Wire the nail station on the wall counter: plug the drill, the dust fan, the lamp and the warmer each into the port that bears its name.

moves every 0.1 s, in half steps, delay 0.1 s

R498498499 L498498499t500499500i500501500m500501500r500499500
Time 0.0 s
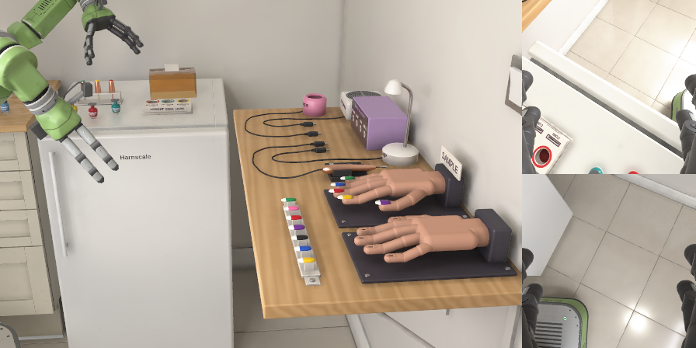C524 R411619548543585532553505415126t518426647i518574647m482574647r482426647e325606555 L393599696545573448420507441126t518574647i518426647m482426647r482574647e315593686

L496504505t500494500i500506500m500506500r500494500
L492512512t500488500i500512500m500512500r500488500
L491520520t500489500i500511500m500511500r500489500
L490520522t500491500i500511500m500511500r500489500
L493514515t500494500i500511500m500511500r500489500
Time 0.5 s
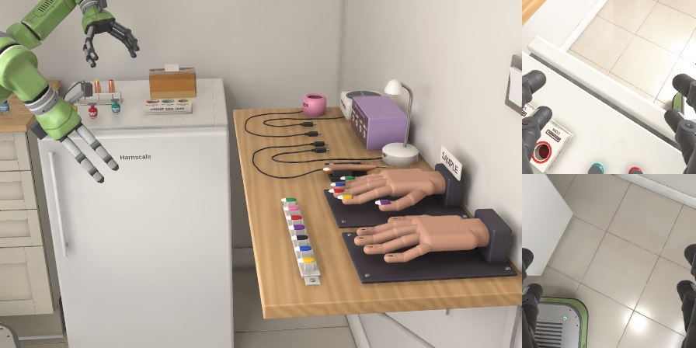C524 R411619548543585531553505415126t518426647i518574647m482574647r482426647e325606555 L392602700545573448420507441105t518560647i518440647m482440647r482560647e313594687

Lt500495500i500511500m500511500r500489500
L497500501t500495500i500511500m500511500r500489500
Lt500493500i500511500m500511500r500489500
Lt500492500i500511500m500511500r500489500
Lt500492500i500512500m500512500r500488500
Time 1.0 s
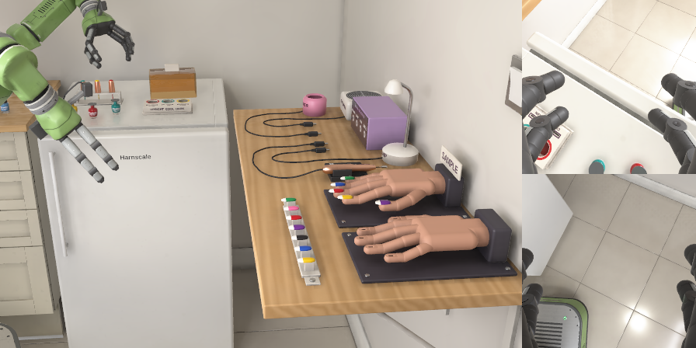C524 R411619548543585531553505415126t518426647i518574647m482574647r482426647e325606555 L392603701545573448420507441080t518552647i518455647m482455647r482545647e313594688

Lt500491500i500512500m500512500r500488500
L496498498t500491500i500512500m500512500r500488500
Lt500492500i500512500m500512500r500488500
Lt500490500i500513500m500513500r500487500
Lt500488500i500513500m500513500r500487500
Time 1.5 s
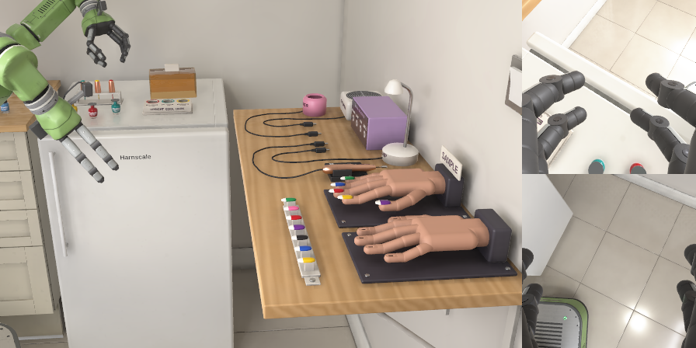C524 R411619548543585531553505415126t518426647i518574647m482574647r482426647e325606555 L392603701545573449420507441046t518536647i518475647m482475647r482525647e313594688

Lt500487500i500506500m500506500r500494500
Lt500487500i500505500m500505500r500495500
Lt500492499i500504499m500504499r500496499
L497502501504500500500t500486495i500523491m500523491r500477491
L499508502509500500500t500497500i500501500m500501500r500499500
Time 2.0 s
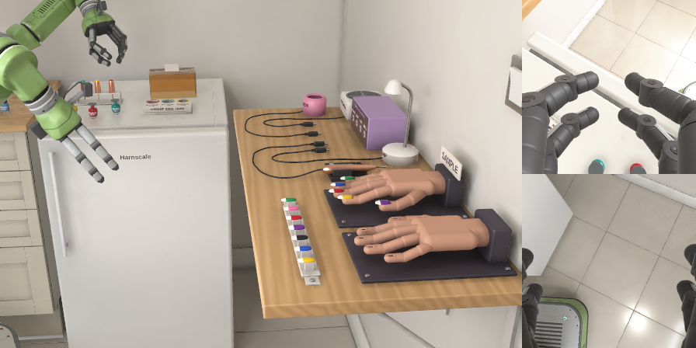C524 R411619548543585531553505415126t518426647i518574647m482574647r482426647e325606555 L392603701545573449420507441019t518520646i518485646m482485646r482515646e313594688

L501516503515500500500t500493498i500508497m500508497r500492497
L500524504521500503500t500502502i500490503m500491503r500509503
L501528507527500504500i500493502
L499532511531500504500
L498534514538502504500
